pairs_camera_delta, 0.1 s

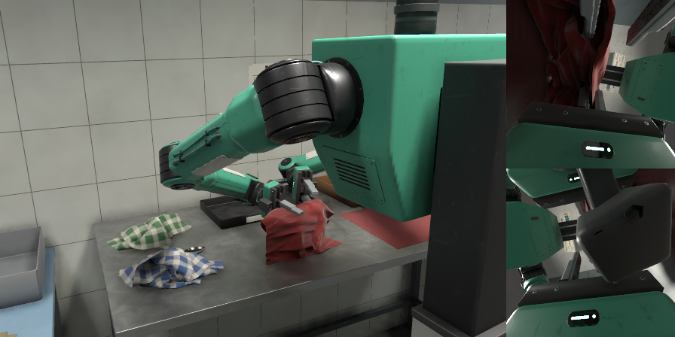R 178 91 1279, 23 40 -89, -5 91 40, 39. L 127 130 1207, 70 33 -63, 6 -91 -41, 6. Base. Camera 567, -3 -96 -27

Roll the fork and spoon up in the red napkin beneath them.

R: position x=-3 y=-5 z=+14 rotation rx=+0.3 ry=+5.0 rz=+1.9 grip=+1 | L: position x=+0 y=-1 z=-2 rotation rx=+0.5 ry=+0.5 rz=-0.6 grip=-2
